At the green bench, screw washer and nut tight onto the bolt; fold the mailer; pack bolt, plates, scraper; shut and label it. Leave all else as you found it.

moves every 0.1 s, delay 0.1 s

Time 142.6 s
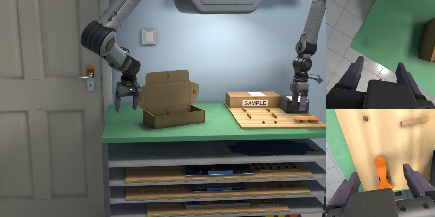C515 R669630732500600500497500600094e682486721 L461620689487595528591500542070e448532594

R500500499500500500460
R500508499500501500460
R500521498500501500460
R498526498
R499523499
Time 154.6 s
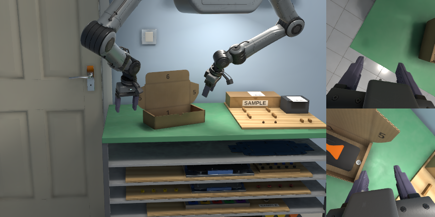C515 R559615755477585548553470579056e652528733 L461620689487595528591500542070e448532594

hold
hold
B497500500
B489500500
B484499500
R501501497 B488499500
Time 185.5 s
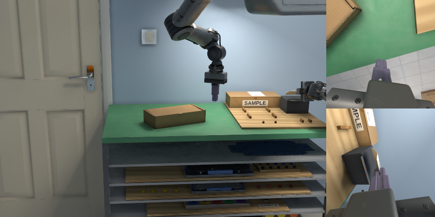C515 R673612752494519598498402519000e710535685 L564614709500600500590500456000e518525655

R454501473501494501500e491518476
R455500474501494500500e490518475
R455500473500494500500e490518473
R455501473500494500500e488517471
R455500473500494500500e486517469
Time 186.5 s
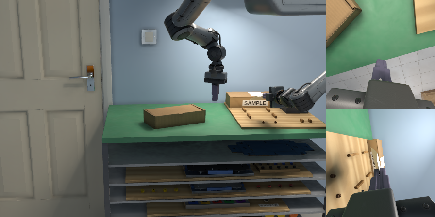C515 R622612722474518595495402518000e696553654 L563614709500600500590500457000e518525654

R456501474500494500500
R456500474500495500500e474507481
R455500473500495500500e472506480
R455501472500494500500
R458500475501494500500
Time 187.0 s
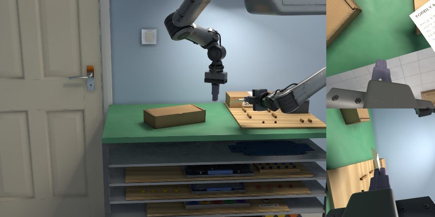C515 R598612708465518592494402517000e682557642 L563614709500600500590500457000e518525654

R474499485
hold
hold
hold
hold
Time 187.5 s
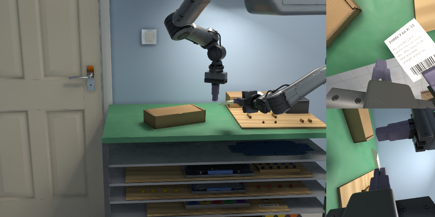C515 R586612701460517590493402516000e674558639 L563614709500600500590500457000e518525654

hold
L500500501
hold
hold
hold
B503502500
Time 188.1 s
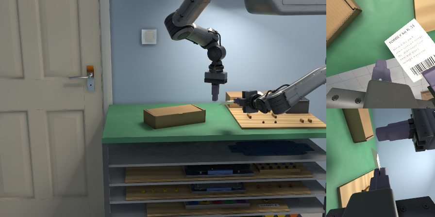C515 R586612701460517590493402516000e674558639 L563614709500600500590500457000e518525655

B510507500
L498500501 B519514500
B529521500
B537527501
B544531501
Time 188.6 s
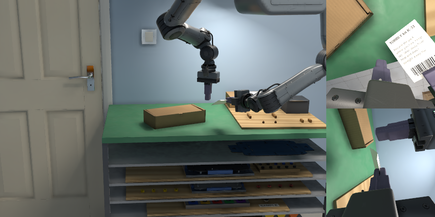C515 R576612707460517590493402516000e666558644 L553614715500600500590500457000e510525659

B548534500
R499500501 B551536500
B551537501
B549535501
B546533500
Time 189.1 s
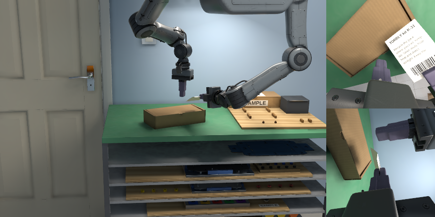C515 R546612724460517590493401516000e638558660 L523614732500600500590500457000e482525675

B540529500
B533524500
B525517500
B515510500
hold
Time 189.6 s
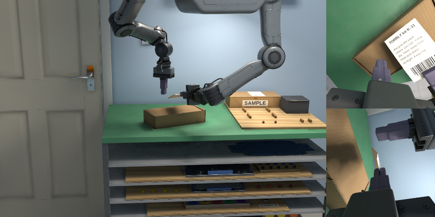C515 R526612736460517590493401516000e616558673 L503614744500600500590500457000e460525688

hold
hold
hold
hold
hold
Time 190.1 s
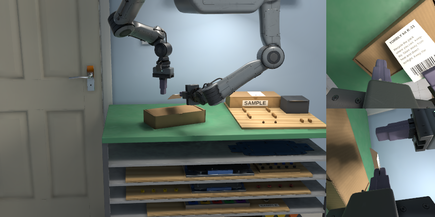C515 R526612736460517590493402516000e615558674 L503614743500600500590500457000e459525689

R500503500 L503502502
R500520499 L516511510
R500537497 L530520518
R502537495 L533520518
R503528494 L525517515
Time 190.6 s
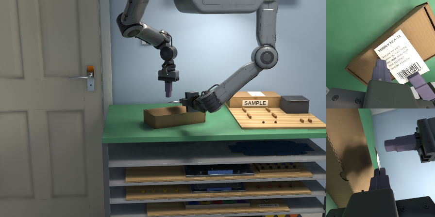C515 R526623735459517590493401515000e608559672 L512620749500600500590500457000e467526693

R503520495 L515522510
R502514496 L509527505
R501508497 L504522501
L501514500
L499511501
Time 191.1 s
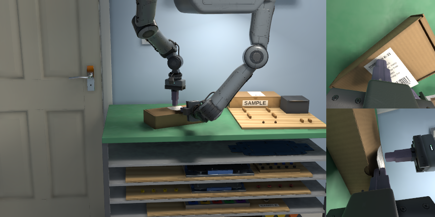C515 R527631732459517590493401516000e598558670 L518631752500600500590500457000e483527696

L500510501
L500506500
hold
hold
hold
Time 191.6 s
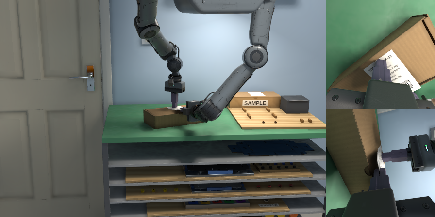C515 R527631733460517590493402516000e598558670 L518633752500600500590500457000e485528696

hold
R501500500
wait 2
R502499500500499500510
R502499500500499500509
R501500499
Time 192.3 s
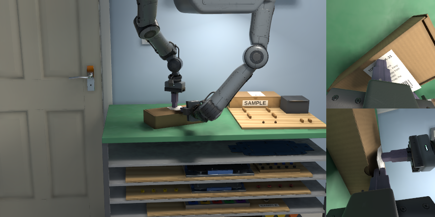C515 R527631733459517590493401516000e599558670 L518633752500600500590500457000e485528696

hold
R501501499
hold
R504499493
R509495481
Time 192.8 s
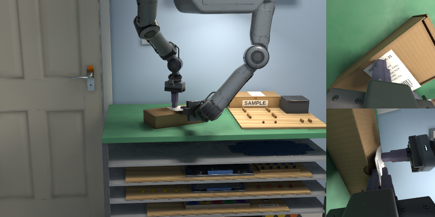C515 R527631733459517589493401516009e599558670 L518633752500600500590500457000e485528696

R514491472
R514489470
R515484470
R515476468e531493479
R513478475e526492479
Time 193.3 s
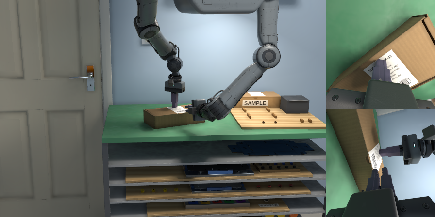C515 R533626719459518589493402516009e610557663 L518633753500600500590500457000e485528696

R506489489
hold
hold
hold
hold
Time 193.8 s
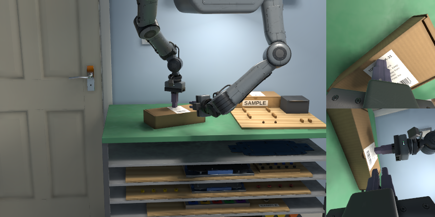C515 R537620712459517589493402516009e617555657 L518633753500600500590500457000e485528696

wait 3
L500497499
L501490497
R499500500 L506492488
L510500479
L508509482
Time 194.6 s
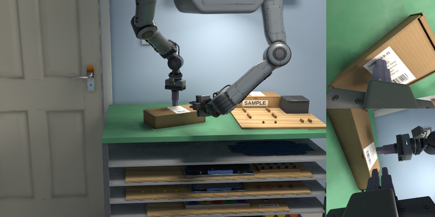C515 R536620713459517589493401516009e617555658 L519630751500600500590500457000e481529695

L503513494
L500510500
L499504500
R501501500 L499497498
L500490496
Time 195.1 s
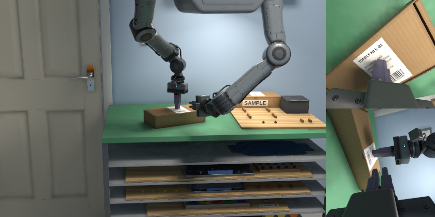C515 R536620713459517589493402516009e616555657 L521633746500600501590500457000e481531692

L505491488
L510500480e491505493
L508510483
L503513494
L500509500
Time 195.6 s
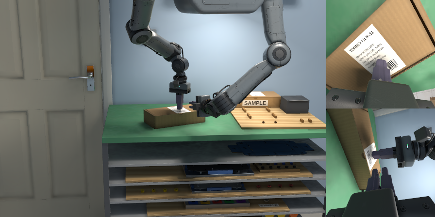C515 R537620712459517589493402516009e617555658 L524633739500600500590500457000e477533690

L500504501
L500497500
L500490498
L505491489
L510500479
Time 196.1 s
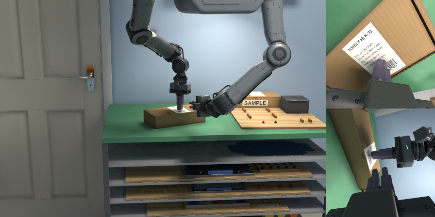C515 R537620713459517589493402516009e617555658 L524632739500600500590500457000e476533690

L508510482
L503513494
L500509501
hold
hold
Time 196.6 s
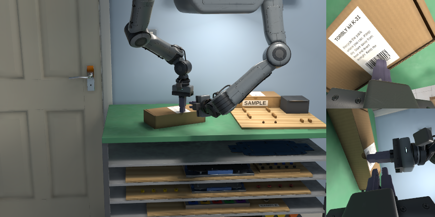C515 R536620713459517589493402516009e617555658 L527634733500600500590500457000e476536687

hold
R512497520488507504540 L494489499501499500540
R523495539476514508540 L486475497503498501540
R526494546472515509540 L472474494507496502540
R525494543471514510540 L459483488510494503540e452496476
